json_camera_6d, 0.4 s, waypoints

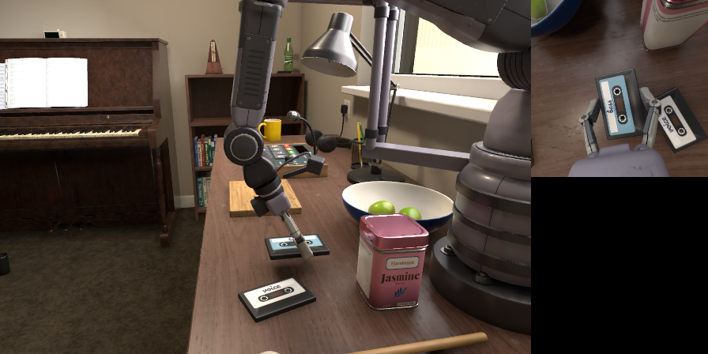R 58 110 589, 46 82 35, 19 30 -94, 62. Camera 1091, -1 -95 -30
{"arm": {"position": [0.058, 0.110, 0.589], "rotation": [0.867, -0.498, 0.014, 0.185, 0.296, -0.937], "gripper": 0.062}}

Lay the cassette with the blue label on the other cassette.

{"arm": {"position": [0.032, 0.130, 0.525], "rotation": [0.812, -0.553, 0.188, 0.392, 0.277, -0.877], "gripper": 0.049}}
